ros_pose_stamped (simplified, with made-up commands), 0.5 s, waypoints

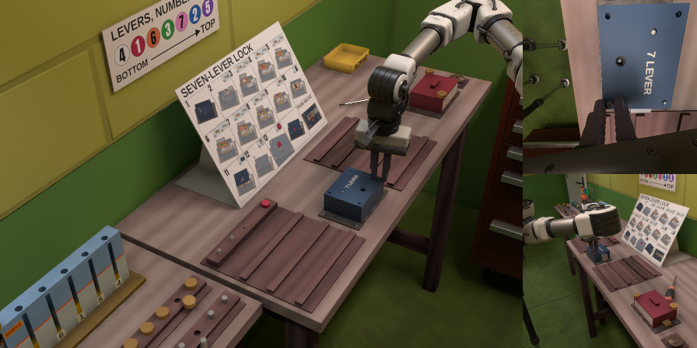R 538 132 52, -1 0 -100, 95 30 -1, 13. Base. Camera 15 1150 882, 52 -61 -59, -78 -63 -4
pose: {position: {x: 0.5381, y: 0.1323, z: 0.0523}, orientation: {x: -0.590, y: -0.807, z: 0.001, w: 0.004}}
gripper: {position: 0.0126}
base: {forward: 0.0000, left: 0.0000, turn_left: 0.000}

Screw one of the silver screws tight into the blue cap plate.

pose: {position: {x: 0.5379, y: 0.1328, z: 0.0523}, orientation: {x: -0.096, y: -0.995, z: 0.002, w: 0.006}}
base: {forward: -0.0001, left: 0.0001, turn_left: 0.000}
